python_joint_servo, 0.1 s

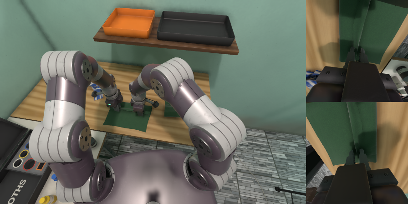R joints -32 20 42 83 0 34 -42, 397 23 788, 1 1 -100, 96 -27 1, 18. L joints -4 26 27 98 0 30 -101, 438 159 794, 0 0 -100, -96 26 0, 17. Torso joints 598. Base. Head -6 56. Camera 10 -7 1462, 56 -5 -83, -10 -100 0
right.servo_j([-0.561, 0.356, 0.732, 1.442, 0.000, 0.598, -0.740])
right.gripper.move(0.018)
left.servo_j([-0.078, 0.446, 0.466, 1.710, 0.000, 0.521, -1.761])
left.gripper.move(0.017)
torso.move(0.598)
base.move(0.000, 0.000, 0.000)
head.move(-0.099, 0.980)

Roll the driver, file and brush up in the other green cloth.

right.servo_j([-0.570, 0.354, 0.742, 1.452, 0.004, 0.585, -0.735])
left.servo_j([-0.075, 0.455, 0.481, 1.718, -0.001, 0.499, -1.761])
left.gripper.move(0.018)
torso.move(0.597)
head.move(-0.097, 0.979)
